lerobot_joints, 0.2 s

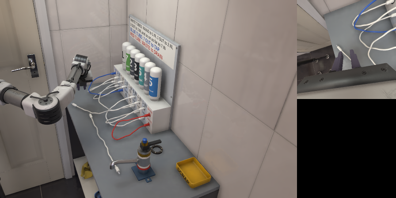R joints 58 87 -84 119 101 -72 -24, 672 114 139, 4 46 -89, 100 -9 0, 23. Torso joints 648. Base. Camera 421 -1169 856, 40 75 -52, 90 -44 5
{"j1.pos": 57.8, "j2.pos": 86.8, "j3.pos": -83.6, "j4.pos": 119.5, "j5.pos": 101.3, "j6.pos": -71.9, "j7.pos": -24.4, "grip.pos": 20, "t1.pos": 647.8, "forward.pos": 0.0, "left.pos": 0.0, "turn_left.pos": 0.0}

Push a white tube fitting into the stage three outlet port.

{"j1.pos": 53.8, "j2.pos": 83.6, "j3.pos": -86.5, "j4.pos": 120.1, "j5.pos": 101.7, "j6.pos": -73.4, "j7.pos": -35.4, "grip.pos": 20, "t1.pos": 647.1, "forward.pos": -0.1, "left.pos": 0.0, "turn_left.pos": 0.0}
